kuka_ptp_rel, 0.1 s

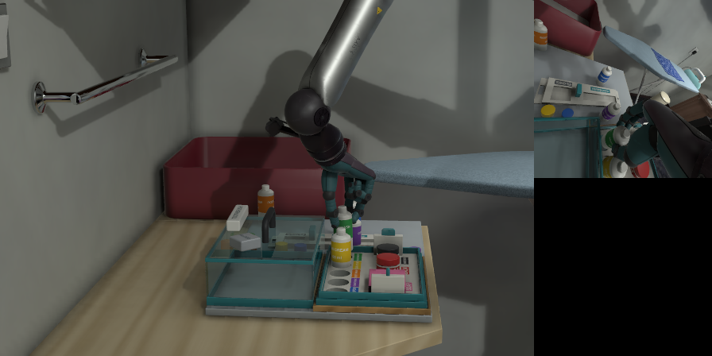R joints -13 71 21 83 129 -69 -12, 482 116 107, 0 0 -100, -28 -96 0, 26, tips 15 24 124, 24 65 125, 6 65 125, -10 42 56, -22 42 51. Torso joints 857. Base. Camera -86 1557 541, 44 -87 -23, -90 -44 -2

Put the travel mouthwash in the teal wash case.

GRIP(11.7)
